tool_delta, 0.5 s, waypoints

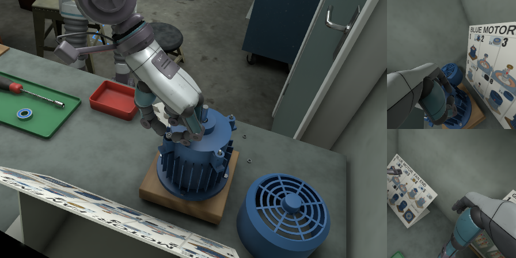R -384 257 433, 0 100 0, -4 0 -100, 119, tips 21 -14 152, 30 130 154, 6 130 155. L 9 438 379, 6 100 -1, -92 5 40, 2, tips 24 -42 133, 27 -74 135, 9 -54 93. Base. Camera 621, 9 73 67, 99 -12 0

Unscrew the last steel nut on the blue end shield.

R501499499500500500500 L498497499492503617499t500500500i500500500m500500500 B500500500
